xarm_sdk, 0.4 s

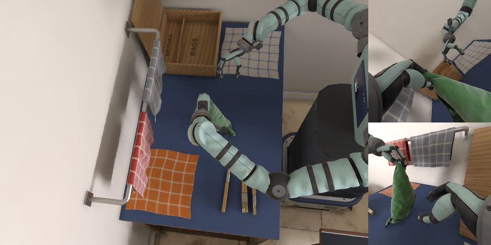R 533 -133 169, -1 77 -64, 99 9 8, 40, tips 13 13 104, 18 65 105, 4 66 105. L 615 15 232, 11 -47 -88, -8 88 -47, 0, tips 12 -39 105, 20 -42 105, 3 -36 104. Base. Camera 519 560 1364, 13 -37 -92, -99 -12 -9
right.set_servo_cartesian([532.5, -132.8, 168.7, 172.6, -49.7, 100.8])
right.set_gripper_position(422)
right.move_thumb(12.7, 12.8, 104.4)
right.move_index(17.9, 65.2, 105.1)
right.move_middle(3.8, 65.7, 105.0)
left.set_servo_cartesian([614.8, 15.1, 232.4, -151.7, 3.2, -173.2])
left.set_gripper_position(0)
left.move_thumb(11.8, -39.5, 104.6)
left.move_index(20.2, -41.5, 105.4)
left.move_middle(2.9, -35.7, 104.3)
base.move(0.0, 0.0, 0.0)

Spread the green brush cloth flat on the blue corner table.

right.set_servo_cartesian([533.2, -132.8, 166.5, 173.6, -46.1, 99.5])
right.set_gripper_position(421)
right.move_thumb(12.6, 12.3, 104.1)
right.move_middle(3.8, 65.6, 105.0)
left.set_servo_cartesian([596.9, 15.2, 195.5, -152.5, 7.7, -171.4])
left.move_thumb(15.0, -59.1, 96.6)
left.move_index(15.5, -27.2, 99.0)
left.move_middle(4.2, -31.9, 102.1)
base.move(0.0, 0.1, 0.0)
